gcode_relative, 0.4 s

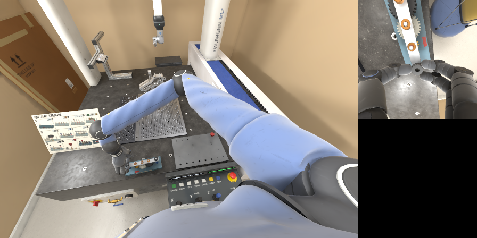R 523 207 69, 0 1 -100, -93 36 0, 18, tips 0 -23 159, 15 18 159, -15 16 160. Base. Camera 133 -24 873, 63 -19 -75, -28 -96 0

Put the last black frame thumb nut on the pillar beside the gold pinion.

G91 G1 X-0.6 Y-0.9 Z0.3 A0.1 B0.3 C-41.7 S22.3
M100 (thumb) 0.0 -2.6 -0.7
M100 (index) 0.0 3.0 0.1
M100 (middle) 0.0 3.6 0.3
